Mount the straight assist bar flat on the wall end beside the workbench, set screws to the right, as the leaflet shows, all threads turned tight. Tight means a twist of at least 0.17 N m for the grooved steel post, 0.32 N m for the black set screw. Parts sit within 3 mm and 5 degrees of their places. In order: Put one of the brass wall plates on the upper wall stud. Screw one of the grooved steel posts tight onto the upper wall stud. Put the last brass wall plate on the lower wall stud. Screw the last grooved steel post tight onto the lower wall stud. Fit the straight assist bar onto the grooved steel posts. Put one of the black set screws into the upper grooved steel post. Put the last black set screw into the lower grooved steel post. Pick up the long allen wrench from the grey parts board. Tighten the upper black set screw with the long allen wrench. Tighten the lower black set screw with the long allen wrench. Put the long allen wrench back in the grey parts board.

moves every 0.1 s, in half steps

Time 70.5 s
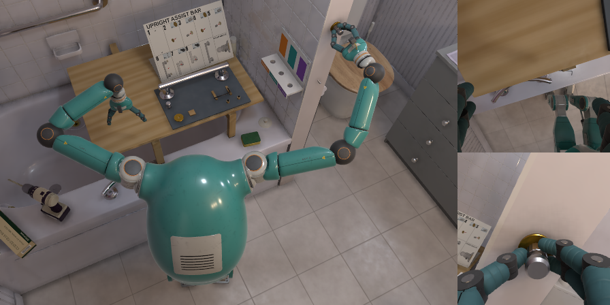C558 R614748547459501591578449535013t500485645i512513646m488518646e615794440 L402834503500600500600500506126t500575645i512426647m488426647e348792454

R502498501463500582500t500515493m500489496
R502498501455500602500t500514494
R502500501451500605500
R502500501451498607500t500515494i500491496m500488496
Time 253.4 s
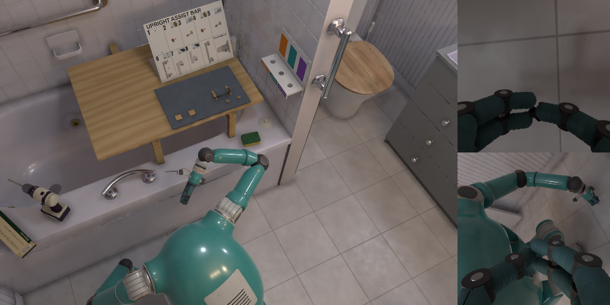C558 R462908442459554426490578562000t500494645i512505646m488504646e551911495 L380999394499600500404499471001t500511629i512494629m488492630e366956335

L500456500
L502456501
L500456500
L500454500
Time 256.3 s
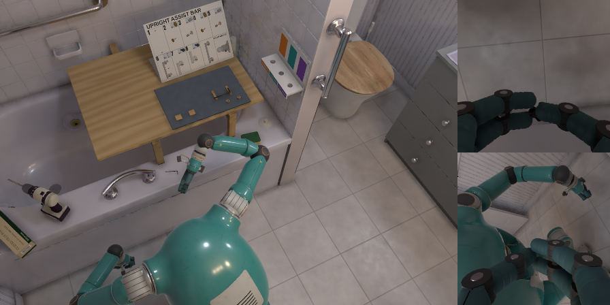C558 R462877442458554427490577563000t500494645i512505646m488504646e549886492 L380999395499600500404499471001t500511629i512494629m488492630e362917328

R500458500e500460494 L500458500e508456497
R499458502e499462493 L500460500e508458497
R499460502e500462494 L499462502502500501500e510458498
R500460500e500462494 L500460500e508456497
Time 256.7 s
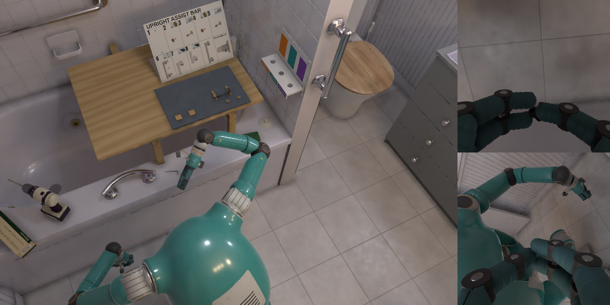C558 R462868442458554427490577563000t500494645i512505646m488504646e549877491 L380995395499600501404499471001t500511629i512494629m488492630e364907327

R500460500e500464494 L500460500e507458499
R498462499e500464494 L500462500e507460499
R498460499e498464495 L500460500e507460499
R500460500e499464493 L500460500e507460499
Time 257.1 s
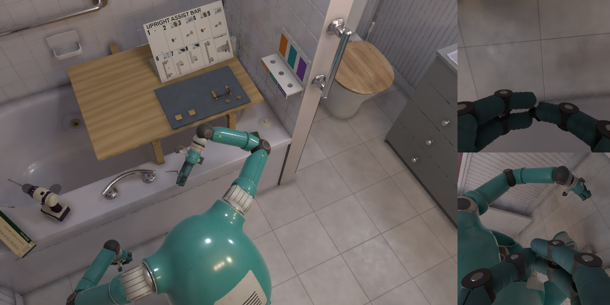C558 R462861442458554427490577563000t500494645i512505646m488504646e549869490 L380988395499600501404499471001t500511629i512494629m488492630e366898327

R499460502e500464494 L500460500e506460500
R499460502e500464496 L501460498e504460500
R500460500e497464497 L499460497e504460500
R500462500e498466495 L500462500e506462500
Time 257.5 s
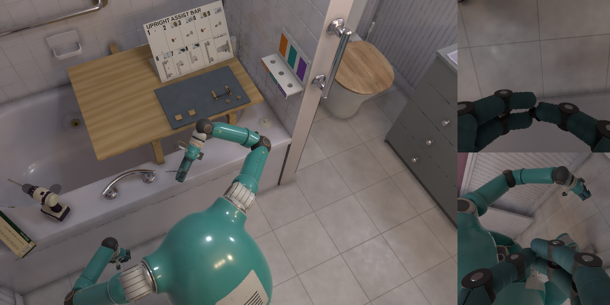C558 R462851442458554427490577563000t500494645i512505646m488504646e548861489 L380978394499600501404499471001t500511629i512494629m488492630e367889327

R500456500e497464497 L500458500e504460500
R500458500e497464497 L500460500e504462500
R500460500e497464497 L500460500498500499500e504462500
R499460502e497466497 L502458501e504462500
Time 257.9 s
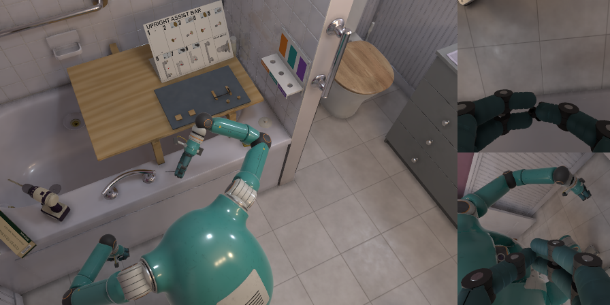C558 R462843442458554427490577563000t500494645i512505646m488504646e547853488 L380970395499600500404499471001t500511629i512494629m488492630e368881327

R499460502e495466496 L501458498e503460497
R500462500e498468495 L501464498e505462498
R500470500e500470494 L501472498e509466499
R500478500e500480494 L501478498e508474501
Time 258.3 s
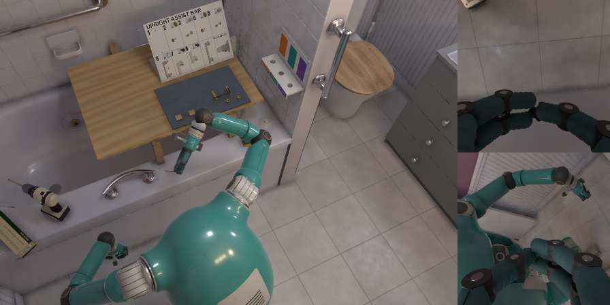C558 R462835442458554427490577563000t500494645i512505646m488504646e547846487 L380962394499600500404499471001t500511629i512494629m488492630e369873326

R500488500498500499500e497490497 L503488499e504486500
Re496500498 Le503496499
L500498500
L497496501500500500500
hold
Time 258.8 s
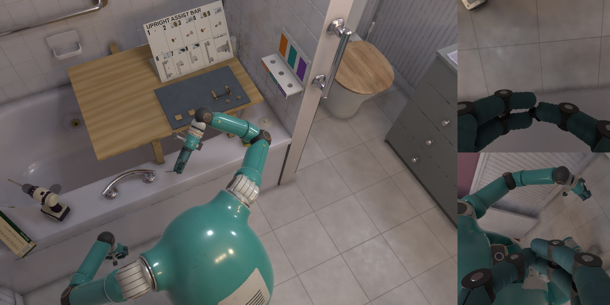C558 R462834442459554426490578562000t500494645i512505646m488504646e546846486 L381961394500600500404500471001t500511629i512494629m488492630e370871326

hold
R507500505 L501498503506502507500
R513502510 L504500506512502514500
R517504511 L508498512516502520500
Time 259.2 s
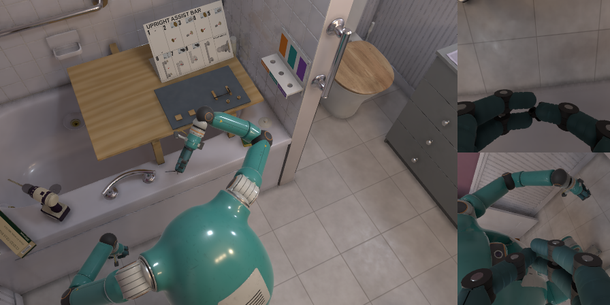C558 R463834443458554427490578562000t500494645i512505646m488504646e548846486 L381961395495600504404496472001t500511629i512494629m488492630e371871325

R517504511 L512492518521502522500
R517504511 L516486524526502522500
R517504511 L519480527528502521500
R517504511 L524474532531502519500
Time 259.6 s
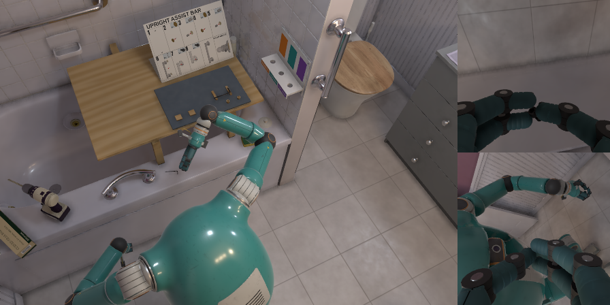C558 R467835446458553426490578562000t500494645i512505646m488504646e551847484 L384957401477594524406485471001t500511629i512494629m488492630e374874321

R517504511 L525468532532502516500
R517504511 L527462533531502513500
R517504511 L525458532531500513500
R517504511 L527454533532500511500
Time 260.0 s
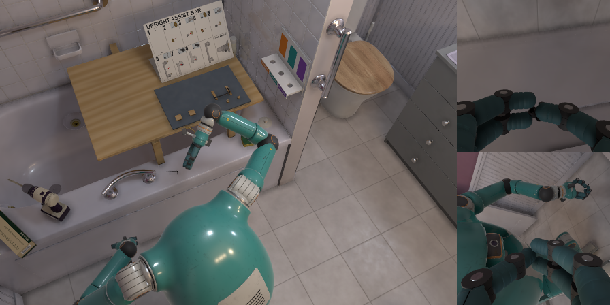C558 R471836449458554427490578562000t500494645i512505646m488504646e555848482 L389949408468583545407483467001t500511629i512494629m488492630e378878316

R517506511 L527450533533500509500
R517506511 L525446532533498509500
R517504511 L524444532535496510500
R517504511 L522440531534496508500
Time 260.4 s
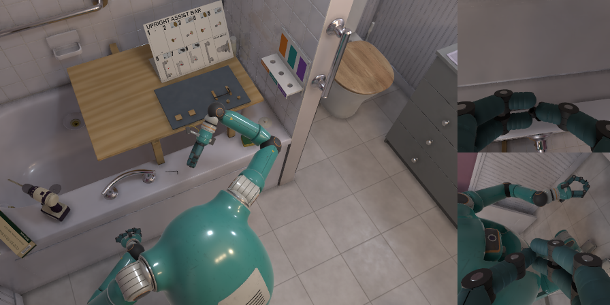C558 R475837451458553427490578562000t500494645i512505646m488504646e558849480 L395936416462567563409485462001t500511629i512494629m488492630e384882312

R517506511 L519438527534496508500
R517506511 L513438525533494509500
R515504511 L510436524531492509500
L506434522531488509500
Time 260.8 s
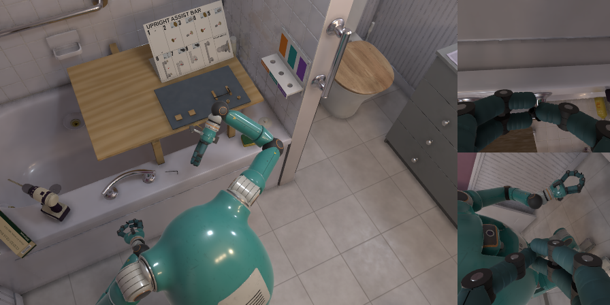C558 R478838453458554427490578562000t500494645i512505646m488504646e560850479 L397924421456551574411489455001t500511629i512494629m488492630e390886310

R504500502 L501434518531486509500e526518500
L495434513531486509500
R500500500 L490434513528484510500
L486438512528482510500
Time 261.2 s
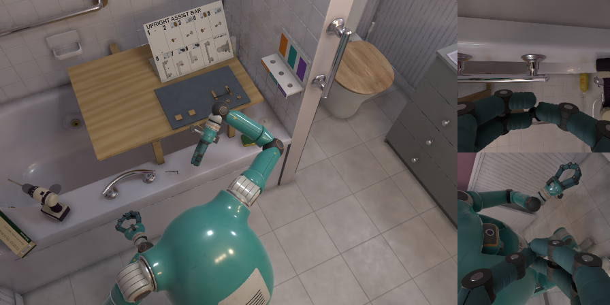C558 R479838454458554427491578562000t500494645i512505646m488504646e560850479 L396909424445531578418495444001t500511629i512494629m488492630e396890310

L482440512528480510500
L480440511527480507500
L479438513527480507500e519516527
L479438515527480507500e516514535
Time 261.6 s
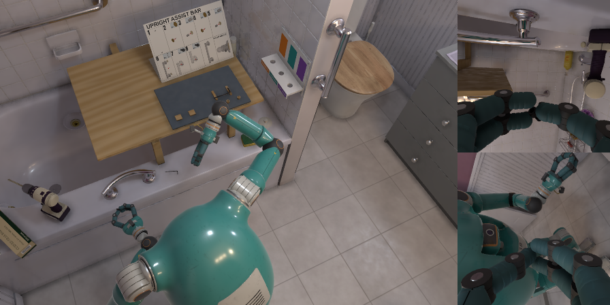C558 R479838454458554427491578562000t500494645i512505646m488504646e560850479 L391893427431509572428504431001t500511629i512494629m488492630e402894315

L478440517528480505500e517516537
L478440517528480505500
L479442515528480505500
L479440515529482503500
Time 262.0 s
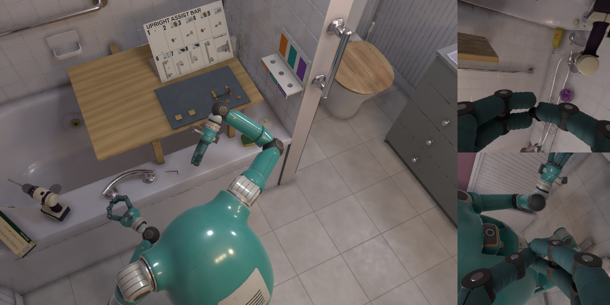C558 R479838454458554427491578562000t500494645i512505646m488504646e560850479 L386880430421492561439518423001t500511629i512494629m488492630e406897323

L479442513529482503500
L481440514529482503500e510504554
L483442515530482502500e508502558
L485442515530482502500e511500561
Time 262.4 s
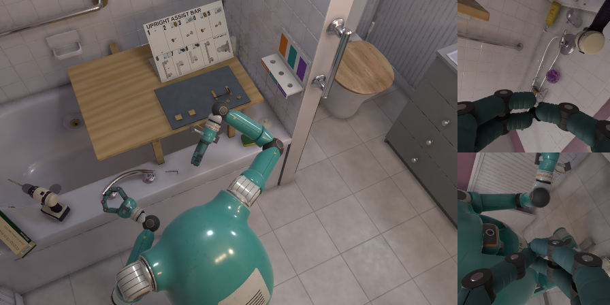C558 R479838454458554427491578562000t500494645i512505646m488504646e560850479 L381867432414479547449534421001t500511629i512494629m488492630e408898335

L485444515528482501500e512498564
L485442515529482499500
L487442514530484500500
L491442516530484500500
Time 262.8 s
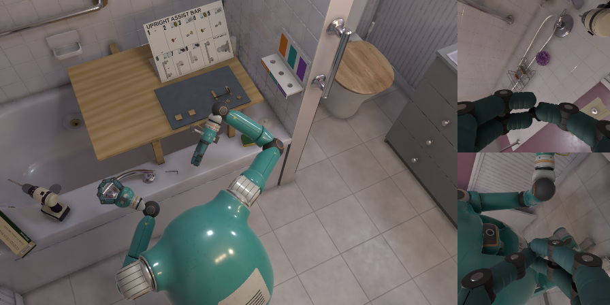C558 R479838454458554427491578562000t500494645i512505646m488504646e560850479 L378854435409471529459551425001t500511629i512494629m488492630e411897349

L493444517529484497500
L497442516529484497500
L499442517529484497500
L502442520530486495500e509468576
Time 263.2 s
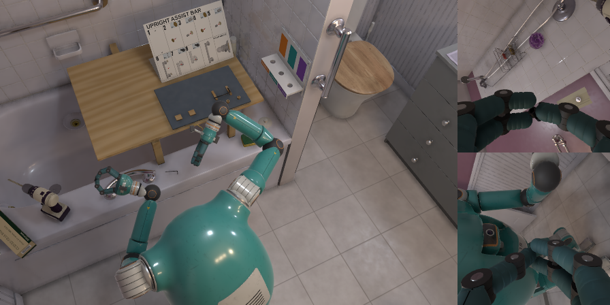C558 R479838454458554427491578562000t500494645i512505646m488504646e560850479 L377841438406469511469568434001t500511629i512494629m488492630e415893364

L504442521531488493500
L510444522530488495500
L513450521526490496500
L513462516519494495500
